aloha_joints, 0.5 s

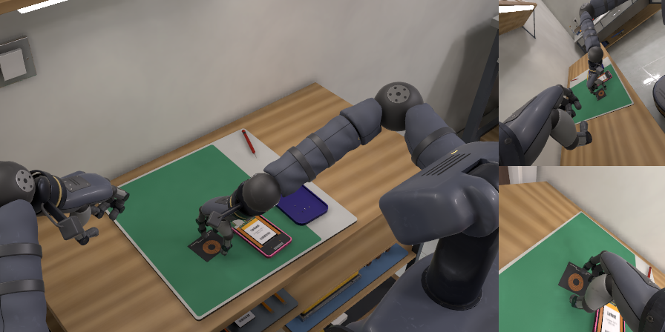R joints 105 12 -114 100 62 -59 96, 542 53 826, -3 10 -99, 99 11 -2, 31, tips 15 15 124, 15 79 125, 7 44 74, -10 40 66, -22 39 59. L joints 99 65 -69 87 126 -88 -46, 500 299 1067, 7 -13 -99, -23 96 -14, 14, tips 17 -26 107, 17 -68 108, 6 -43 74, -10 -40 66, -21 -39 59. Torso joints 560. Base. Camera -167 533 1796, 59 -47 -66, -61 -79 2
[1.728, 1.140, -1.200, 1.524, 2.202, -1.528, -0.794, 0.15, 0.017, -0.026, 0.107, 0.017, -0.068, 0.108, 0.006, -0.043, 0.074, -0.010, -0.040, 0.066, -0.021, -0.039, 0.059, 1.825, 0.211, -1.986, 1.738, 1.086, -1.033, 1.674, 0.33, 0.015, 0.015, 0.124, 0.015, 0.079, 0.125, 0.007, 0.044, 0.074, -0.010, 0.040, 0.066, -0.022, 0.039, 0.059, 0.560, 0.000, 0.000, 0.000]

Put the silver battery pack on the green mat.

[1.728, 1.141, -1.200, 1.524, 2.202, -1.528, -0.794, 0.15, 0.017, -0.026, 0.107, 0.017, -0.067, 0.108, 0.006, -0.044, 0.074, -0.010, -0.041, 0.066, -0.021, -0.039, 0.060, 1.844, 0.224, -1.972, 1.779, 1.093, -1.057, 1.688, 0.33, 0.015, 0.014, 0.124, 0.015, 0.079, 0.125, 0.007, 0.044, 0.074, -0.010, 0.040, 0.066, -0.021, 0.040, 0.059, 0.560, 0.000, 0.000, 0.000]
